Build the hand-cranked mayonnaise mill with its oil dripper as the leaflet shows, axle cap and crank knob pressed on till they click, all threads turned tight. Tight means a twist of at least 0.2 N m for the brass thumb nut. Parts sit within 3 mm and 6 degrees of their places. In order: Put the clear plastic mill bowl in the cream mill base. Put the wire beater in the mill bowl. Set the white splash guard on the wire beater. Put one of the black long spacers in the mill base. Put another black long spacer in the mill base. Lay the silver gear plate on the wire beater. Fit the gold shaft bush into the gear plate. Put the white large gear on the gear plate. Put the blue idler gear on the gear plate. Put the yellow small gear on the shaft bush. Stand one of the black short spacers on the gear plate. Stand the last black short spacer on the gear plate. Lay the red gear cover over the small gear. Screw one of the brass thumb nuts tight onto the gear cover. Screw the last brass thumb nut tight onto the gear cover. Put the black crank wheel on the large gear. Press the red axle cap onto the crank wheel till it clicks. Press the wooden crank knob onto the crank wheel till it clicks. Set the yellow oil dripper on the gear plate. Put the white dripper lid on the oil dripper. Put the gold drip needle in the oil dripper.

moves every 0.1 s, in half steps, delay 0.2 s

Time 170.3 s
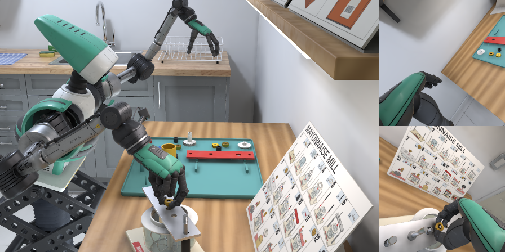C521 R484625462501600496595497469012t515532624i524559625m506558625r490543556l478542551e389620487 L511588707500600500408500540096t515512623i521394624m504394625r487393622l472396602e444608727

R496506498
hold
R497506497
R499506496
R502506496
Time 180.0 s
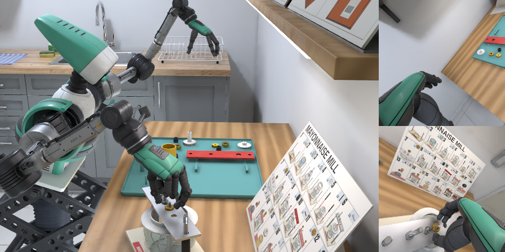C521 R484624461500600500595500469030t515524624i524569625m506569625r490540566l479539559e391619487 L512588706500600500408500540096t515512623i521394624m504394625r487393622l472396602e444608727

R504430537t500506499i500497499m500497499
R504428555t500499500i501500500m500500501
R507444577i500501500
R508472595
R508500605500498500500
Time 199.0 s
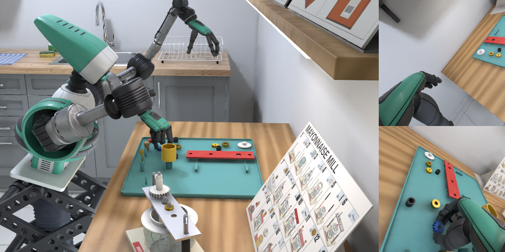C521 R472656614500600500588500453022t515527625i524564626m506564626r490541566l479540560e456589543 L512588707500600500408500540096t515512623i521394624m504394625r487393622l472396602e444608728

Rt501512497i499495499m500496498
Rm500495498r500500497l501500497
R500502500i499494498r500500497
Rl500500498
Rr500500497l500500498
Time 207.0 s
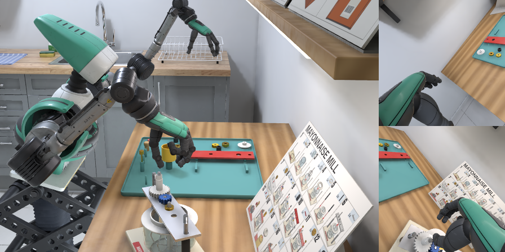C521 R485608481498600501594502534031t515524624i523569626m507570625r490540566l478539560e404612488 L512588707500600500408500540096t515512623i521394624m504394625r487393622l472396602e444608728

R527532605503482500500
R527532605503482500500
R527532605501482499500e517498504
R527532605501482499500e521496503
R526532603501482499500e528494504
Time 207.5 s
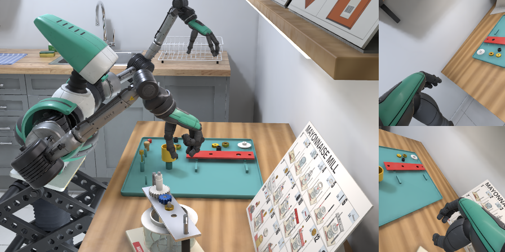C521 R492615507498600500588502548031t515524624i523569626m507570625r490540566l478539560e405614488 L512588707500600500408500540096t515512623i521394624m504394625r487393622l472396602e444608728

R526534603501482499500e536498508
R528532604501482499500e541492509
R527530605501484499500
R526528603501484499500
R526530603501482499500
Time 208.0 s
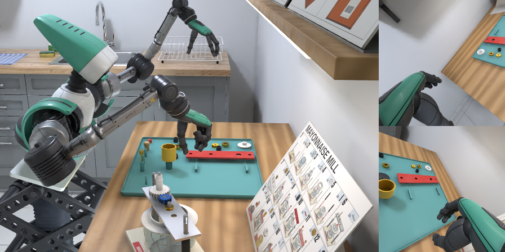C521 R499624534498600500579501562031t515524624i523569626m507570625r490540566l478539560e413613490 L512588707500600500408500540096t515512623i521394624m504394625r487393622l472396602e444608728

R526532603501482499500
R526532603500482500500
R527530602500484500500e560496534
R528530604501484499500e563496540
R526530603500482497500e561498544
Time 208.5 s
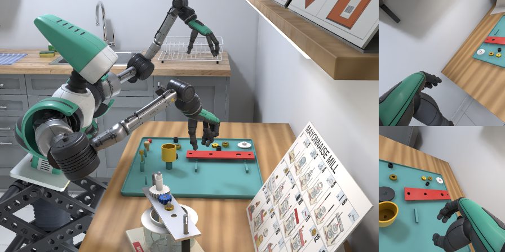C521 R506632561498600500568501573031t515524624i523569626m507570625r490540566l478539560e428612496 L512588706500600500408500540096t515512623i521394624m504394625r487393622l472396602e444608728

R526532603500482497500e565504552
R526528603501482499500e559500554
R527532602501484499500
R527528602501484499500
R528530604500484497500
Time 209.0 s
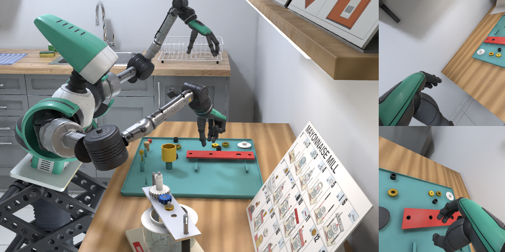C521 R513639585499600500557501582031t515524624i523569626m507570625r490540566l478539560e445612509 L512588707500600500408500540096t515512623i521394624m504394625r487393622l472396602e444608728

R526528598500484497500
R524526589500484497500e542508570
R519522572501488499500e529504560
R514514552501492499500e519502542
R508506530
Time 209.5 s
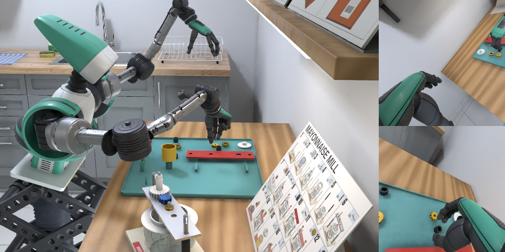C521 R520647613499600499543501590031t515524624i523569626m507570625r490540566l478539560e458614528 L512588707500600500408500540096t515512623i521394624m504394625r487393622l472396602e444608728

R504504513501498499500
hold
hold
hold
hold
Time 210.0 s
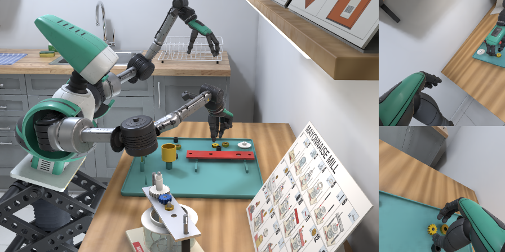C521 R522650620499600500540500592031t515524624i523569626m507570625r490540566l478539560e461614534 L512588707500600500408500540096t515512623i521394624m504394625r487393622l472396602e444608727

R497516500
R494530500
R494536500
R497528500
R497518500
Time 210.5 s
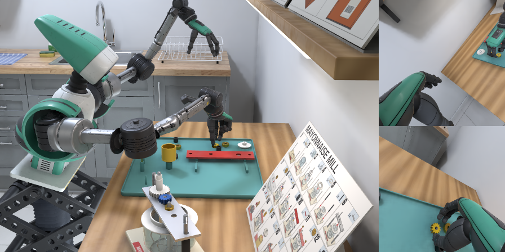C521 R522653620499600500540500592031t515524624i523569626m507570625r490540566l478539560e461616534 L512588707500600500408500540096t515512623i521394624m504394625r487393622l472396602e444608727

R500506500
hold
R500500500
Rt500502500i500496500m500497500
Rt500505500i500494500m500495500
Ri500494500m500495500
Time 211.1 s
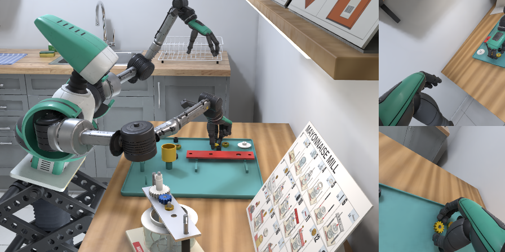C521 R522657620500600500540500592031t515524624i523569626m507570625r490540566l478539560e461618533 L512588707500600500408500540096t515512623i521394624m504394625r487393622l472396602e444608727

Rt500504500i500494500m500495500
Rt500504500i500494500m500495500
Rt500504500i500494500m500495500
Rt500499500i500493500m500497500
Rt500504499i500497499m500498499r500500499l500500499
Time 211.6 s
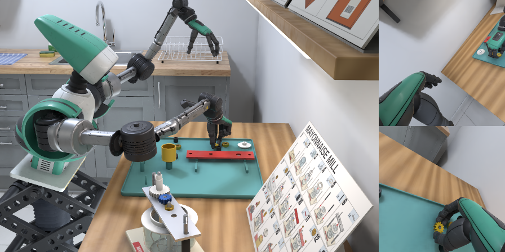C521 R521657620500600500540500592019t515528624i523562626m507563625r490540566l478539560e461618533 L512588707500600500408500540096t515512623i521394624m504394625r487393622l472396602e444608727

Rt500509498i499497498m499497498r500500498l500500498
Rt501513497m499497498r500500497l501500497
Rt501510498r500500497
Ri499496498r500500497l501501497
Ri499495498m500495498r500500497
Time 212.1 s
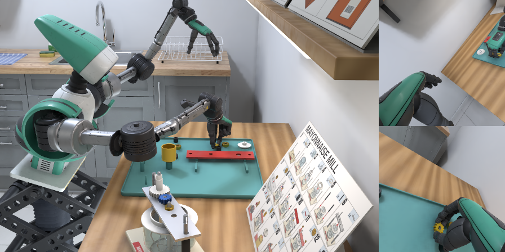C521 R521657620500600500540500592016t515529624i524559626m506561625r490540564l479539558e461618533 L512588707500600500408500540096t515512623i521394624m504394625r487393622l472396602e444608727

Rr500500497l500500498
Rr500500497l500500498
R500498500
R499482499t501509497r500501497l500501498
R499464493t501510497l500501498
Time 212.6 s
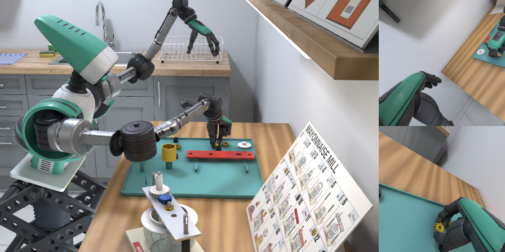C521 R521657620500600500540500592015t515530624i523559625m506561625r491540560l479540554e461618533 L512588707500600500408500540096t515512623i521394624m504394625r487393622l472396602e444608727

R492454467500506500500
R485456438500512500500r499501499l500501499e473476449
R479462411500516500500r499501499l500501499e459478427
R476464398500518500500t500510497i499494498
R475470394499520501500m500495498r500501499
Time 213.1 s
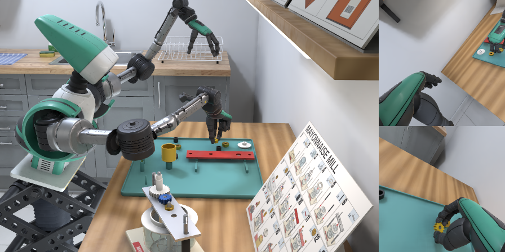C521 R520649614500600500543500590015t515530624i523559625m506561625r490541557l478541552e458614528 L512588707500600500408500540096t515512623i521394624m504394625r487393622l472396602e444608727

R475468394499522501500
R475468394499522501500e436490431
R475466394501520501500
R476468392501520501500
R476468392499520501500
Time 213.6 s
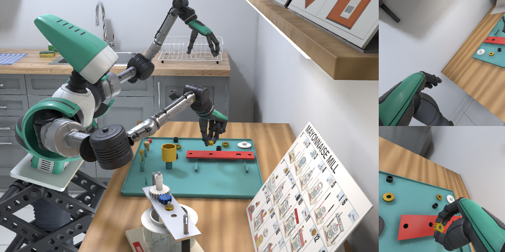C521 R514641588500600500559500581015t515530624i524559625m506561625r490543556l478542551e444612509 L512588707500600500408500540096t515512623i521394624m504394625r487393622l472396602e444608728

R476468392499520501500
R475468394499520501500
R475468394499522501500e434500465
R475468394499522501500e436498471
R476468392501520501500e440498476
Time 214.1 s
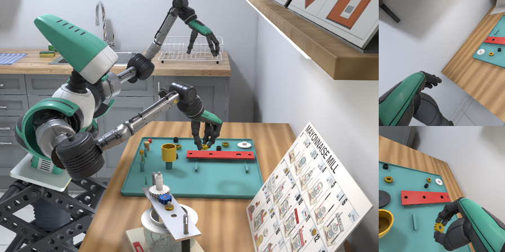C521 R508633560500600501572499569015t515530624i524559625m506561625r490543556l478542551e427613496 L512588707500600500408500540096t515512623i521394624m504394625r487393622l472396602e444608728

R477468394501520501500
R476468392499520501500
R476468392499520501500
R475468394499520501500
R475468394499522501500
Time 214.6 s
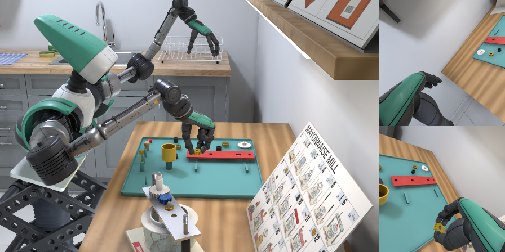C521 R501625533500600501584500554015t515530624i524559625m506561625r490543556l478542551e412613490 L512588706500600500408500540096t515512623i521394624m504394625r487393622l472396602e444608728

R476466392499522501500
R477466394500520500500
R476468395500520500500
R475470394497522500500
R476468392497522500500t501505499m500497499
